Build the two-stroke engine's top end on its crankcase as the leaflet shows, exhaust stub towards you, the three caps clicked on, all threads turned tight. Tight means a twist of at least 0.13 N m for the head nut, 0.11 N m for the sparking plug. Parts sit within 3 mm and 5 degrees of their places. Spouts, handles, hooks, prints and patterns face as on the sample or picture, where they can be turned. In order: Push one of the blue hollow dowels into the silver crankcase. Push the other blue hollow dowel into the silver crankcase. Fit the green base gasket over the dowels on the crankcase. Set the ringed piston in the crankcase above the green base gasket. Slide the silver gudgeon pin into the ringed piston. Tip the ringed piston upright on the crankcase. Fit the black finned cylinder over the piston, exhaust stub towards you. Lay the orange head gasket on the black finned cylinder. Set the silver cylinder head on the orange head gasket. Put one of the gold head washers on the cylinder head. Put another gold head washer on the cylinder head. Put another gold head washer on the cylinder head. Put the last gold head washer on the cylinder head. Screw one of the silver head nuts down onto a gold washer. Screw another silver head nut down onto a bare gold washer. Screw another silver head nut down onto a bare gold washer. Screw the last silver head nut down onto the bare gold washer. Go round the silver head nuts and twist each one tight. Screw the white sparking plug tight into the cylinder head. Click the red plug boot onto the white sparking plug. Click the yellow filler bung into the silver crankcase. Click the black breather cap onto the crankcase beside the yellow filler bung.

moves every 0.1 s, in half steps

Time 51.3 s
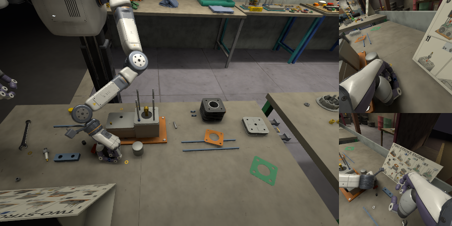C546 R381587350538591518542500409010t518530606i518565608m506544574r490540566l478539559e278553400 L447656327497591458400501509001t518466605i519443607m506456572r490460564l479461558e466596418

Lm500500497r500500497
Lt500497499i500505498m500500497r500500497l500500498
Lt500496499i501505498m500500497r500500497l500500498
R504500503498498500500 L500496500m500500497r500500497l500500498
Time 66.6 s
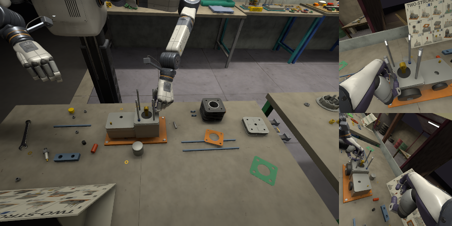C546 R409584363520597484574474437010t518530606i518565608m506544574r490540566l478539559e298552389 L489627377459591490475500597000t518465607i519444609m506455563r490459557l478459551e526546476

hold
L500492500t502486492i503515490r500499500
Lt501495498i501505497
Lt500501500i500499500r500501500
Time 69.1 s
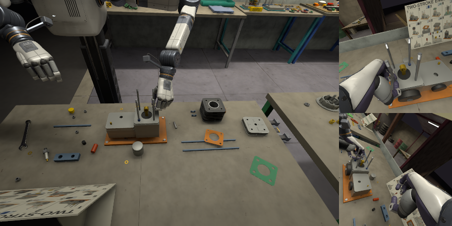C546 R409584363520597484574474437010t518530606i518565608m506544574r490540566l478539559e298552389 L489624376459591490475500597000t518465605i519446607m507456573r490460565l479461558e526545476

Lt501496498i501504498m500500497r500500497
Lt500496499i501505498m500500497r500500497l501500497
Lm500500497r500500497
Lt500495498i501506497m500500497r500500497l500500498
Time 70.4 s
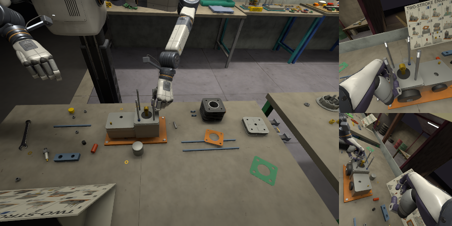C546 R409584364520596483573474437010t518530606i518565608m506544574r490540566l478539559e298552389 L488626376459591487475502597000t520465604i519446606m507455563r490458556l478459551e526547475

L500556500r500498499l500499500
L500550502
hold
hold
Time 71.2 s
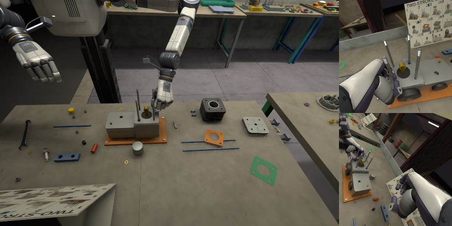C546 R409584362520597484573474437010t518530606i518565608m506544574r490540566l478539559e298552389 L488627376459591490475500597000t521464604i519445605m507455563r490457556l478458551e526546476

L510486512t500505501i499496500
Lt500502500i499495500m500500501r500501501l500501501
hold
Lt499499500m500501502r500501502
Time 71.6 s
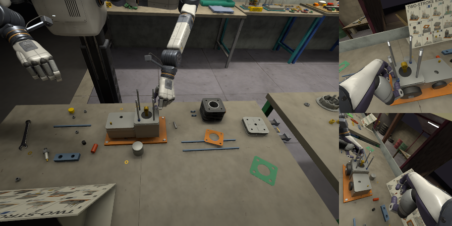C546 R409584363520597483573474437010t518530606i518565608m506544574r490540566l478539559e298552389 L490625378459591489475500597007t521469604i518440605m507455563r490457556l478458551e526544477

Lt498500502i499498502m500501505r500500503l500500501
Lt498501502i500497502m500500506r500501503l501503503
L500504500t498500502i500499502m499501508r500502508l501502507
L497512495m499500506r500502506
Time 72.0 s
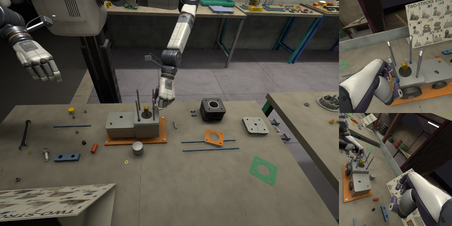C546 R409584363520597484574474437010t518530606i518565608m506544574r490540566l478539559e298552389 L490625378459591489475500597008t519469606i518437607m506456570r490459561l478461556e526544477

L493518493m500500504r500501505
L493520493
L495516495
L498508498
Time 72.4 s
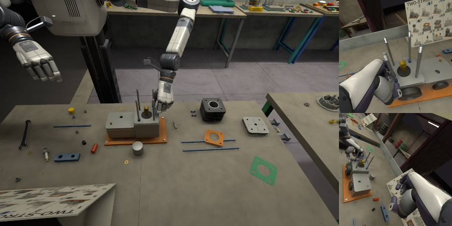C546 R409584363520597484574474437010t518530606i518565608m506544574r490540566l478539559e298552389 L489629377459591490475500597007t518469606i518437608m506456574r490460566l478461559e526548475

hold
hold
Lt499495500i500505500
hold
Li500505500
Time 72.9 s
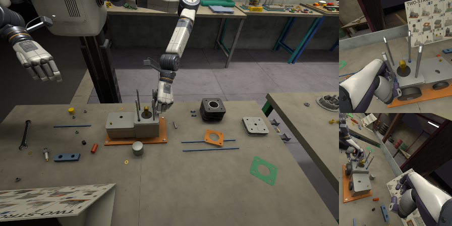C546 R409584363520597484574474437010t518530606i518565608m506544574r490540566l478539559e298552389 L489629377459591490475500597002t517466606i518441608m506456574r490460566l478461559e526548475

Lt500503500i501505500
Li500502500
Lt501495497i501505497m500500499r500499498l501500499
Lt501486493i502511492m500500497r500500497l501500497
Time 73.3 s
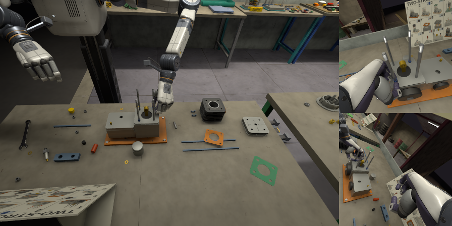C546 R409584363520597484574474437010t518530606i518565608m506544574r490540566l478539559e298552389 L489629376459591490475500597002t518467606i519444608m506456574r490460566l479461559e526548475

Lt502481490i503515489r500500497
Lt502487493i503512492m500500497r500500497l501500497
Lt501492496i502509495m500500497r500500497
Lt501494497i502507496m500500497r500500497l500499498
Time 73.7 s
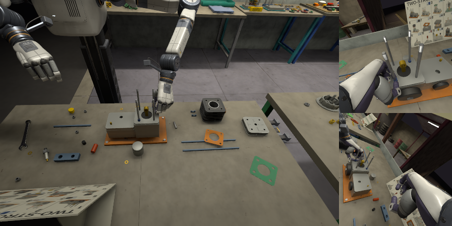C546 R409584363520597484574474437010t518530606i518565608m506544574r490540566l478539559e298552389 L489629377459591489475500597000t518465606i519444607m507456570r490460562l479461555e526548475

Lm500500497r500500497l500500498
Lt501492496i501509495m500500497l500500498
L498498500t500494497i500507496m500500497r500499497l500499498
L498490500t500492496i500509495m500500497l500499498
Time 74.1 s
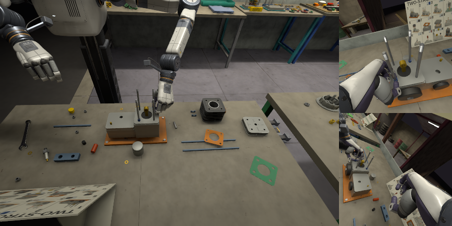C546 R409584363520597484574474437010t518530606i518565608m506544574r490540566l478539559e298552389 L489629377459591489475500597000t518465606i519444608m507456566r490460558l479460553e526548475

L498484500m500500497
L498480500t502490495i503511494m500499498r500499499l500499499
L498482500t503488494i503513492
L498488500t503486492i501514490r499499499
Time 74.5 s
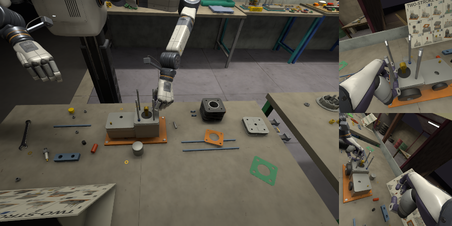C546 R409584363520597484574474437010t518530606i518565608m506544574r490540566l478539559e298552389 L489626377459591490475500597000t516465606i523445608m507455563r490459557l478459551e526546476

Lt504485491i499514489r499499499
Lt505482489i503517487r499498499
Lt505481488
Lt502490494i502509494r500499500
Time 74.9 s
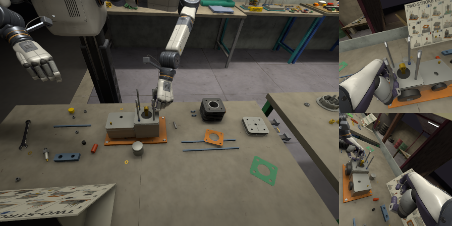C546 R409584363520597484574474437010t518530606i518565608m506544574r490540566l478539559e298552389 L488626376459591490475500597001t517466607i519445608m507455563r490457556l478458551e526546476

Lt499500499i501500500r500501500
Lt499502499i500498500
Lt499505501i500495500r500501500
Lt499505500i499493500m500500501r500501501
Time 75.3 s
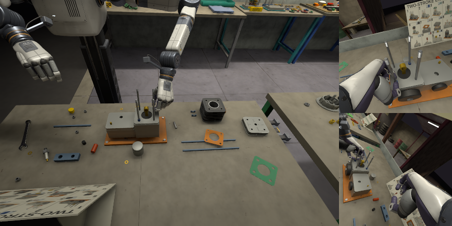C546 R409584363520597484574474437010t518530606i518565608m506544574r490540566l478539559e298552389 L489626376459591489475500597004t516468607i519442608m507455563r490458556l478458551e526546476

Lt500501500m500501505r500502503l500501501
Lt501499499m500500506r500501506l501502505
Lt501498500m500500506l500501504
Lt501499500m500500505r500500503l500501502
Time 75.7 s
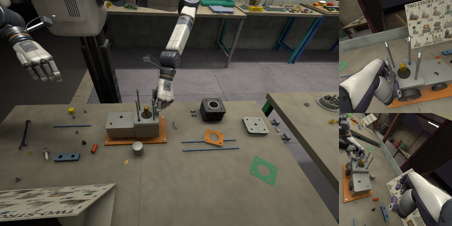C546 R409584363520597484574474437010t518530606i518565608m506544574r490540566l478539559e298552389 L489626376459591489475500597007t517469606i518437608m507456569r490460561l478460555e526546476

L500498500m500501505r500500502l501502503
Lr500500502l501501503
Lr500500502l501501502
L498498500r500500502l500500502
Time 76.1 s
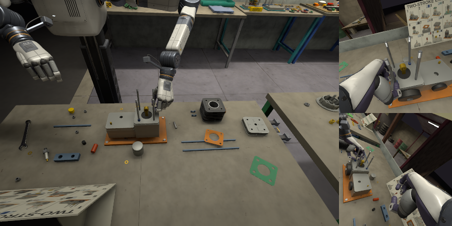C546 R409584363520597484574474437010t518530606i518565608m506544574r490540566l478539559e298552389 L489625376459591490475500597006t517468607i518437608m507457574r490460564l479462558e526546476

Lr500500502
L500500500l500499501
Lt500495500i500506500
hold
Li500506500
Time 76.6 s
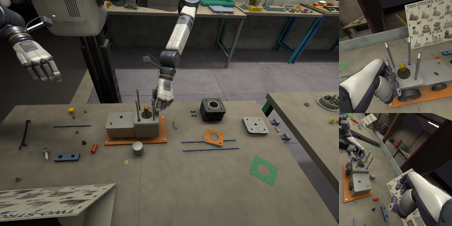C546 R409584363520597484574474437010t518530606i518565608m506544574r490540566l478539559e298552389 L489625376459591489475500597001t517465607i518442609m507457574r490460566l478461559e526546476

Lt500503499i501506499
Lt500503499i501506499
Lt500501499i500502498
Lt501497498i501503497m500500498r500500498l500500499
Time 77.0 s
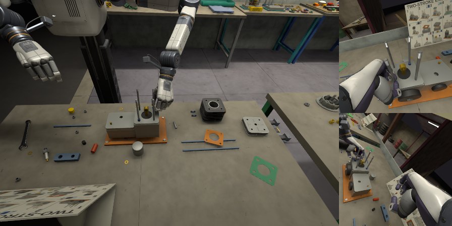C546 R409584363520597484574474437010t518530606i518565608m506544574r490540566l478539559e298552389 L489625376459591489475500597001t517467606i519446609m507457574r490460566l478461559e526546476

Lt501494498i501504497m500500497r500500497l501500497
Lt501496499i501503498m500500497r500500497
Lt500496499i501505498m500500497r500500497l501499497
Lt500495498i501506497m500500497r500500497
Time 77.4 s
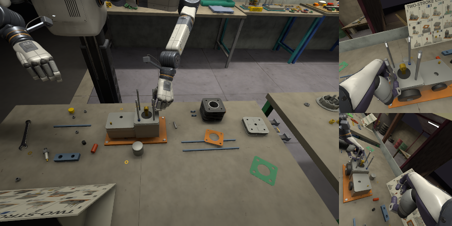C546 R409584363520597484574474437010t518530606i518565608m506544574r490540566l478539559e298552389 L489625376459591490475500597000t518465606i519446608m507456570r490460562l479461556e526546476

Lm500500497r500500497l500500498
Lm500500497r500500497l500500498
Lm500500497l500499498
Lm500500497r500499497l500499498
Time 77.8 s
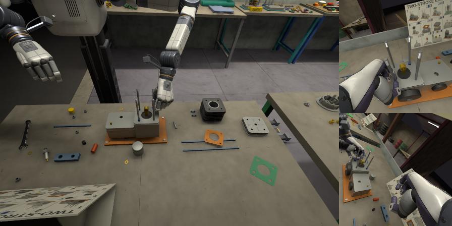C546 R409584363520597484574474437010t518530606i518565608m506544574r490540566l478539559e298552389 L489625376459591489475500597000t517464606i519446608m507456566r490460559l479460553e526546476

L500508500t501495498i501507497m500500497l500499498
L500522500m500499498r500499498
L500536502
L500548502e498518487
